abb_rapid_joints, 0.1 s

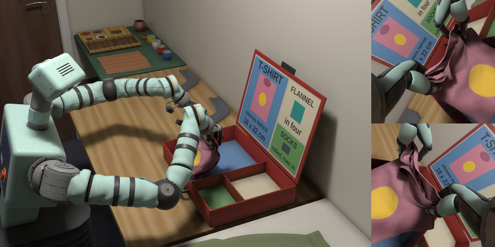R joints 83 37 -34 85 79 -98 55, 682 -85 915, 7 1 -100, 92 39 7, 0, tips 13 33 105, 18 45 106, 4 44 105. L joints 94 41 -52 82 82 -87 60, 683 51 917, 8 0 -100, -92 39 -7, 2, tips 15 -30 105, 18 -46 106, 4 -44 106. Torso joints 123. Base. Camera 46 -1412 1882, 32 80 -51, 92 -38 -2
T_ROB_R: MoveAbsJ [83.3,37.4,-33.7,84.7,78.5,-98.3,55.3], vmax, fine, tool0;
T_ROB_R: g_MoveTo 0.0;
T_ROB_R: Set_thumb [13.2,33.1,104.7];
T_ROB_R: Set_index [18.4,45.2,105.6];
T_ROB_R: Set_middle [4.3,44.2,105.3];
T_ROB_L: MoveAbsJ [93.8,41.1,-51.8,82.3,82.3,-87.0,60.3], vmax, fine, tool0;
T_ROB_L: g_MoveTo 2.1;
T_ROB_L: Set_thumb [14.6,-29.8,105.2];
T_ROB_L: Set_index [18.3,-45.6,106.1];
T_ROB_L: Set_middle [3.6,-43.5,106.3];
Set_torso [123.2];
Set_base [0.0,0.0,0.0];

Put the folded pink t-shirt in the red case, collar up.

T_ROB_R: MoveAbsJ [84.0,35.6,-34.0,79.0,77.4,-95.9,51.2], vmax, fine, tool0;
T_ROB_R: Set_thumb [18.6,71.6,80.0];
T_ROB_R: Set_index [15.1,18.9,89.7];
T_ROB_R: Set_middle [4.2,30.0,97.1];
T_ROB_L: MoveAbsJ [93.7,38.9,-51.8,76.9,81.9,-85.1,56.3], vmax, fine, tool0;
T_ROB_L: g_MoveTo 0.0;
T_ROB_L: Set_thumb [19.0,-70.1,80.1];
T_ROB_L: Set_index [14.8,-17.2,89.5];
T_ROB_L: Set_middle [5.0,-27.5,96.2];
Set_base [0.2,-0.2,0.0];
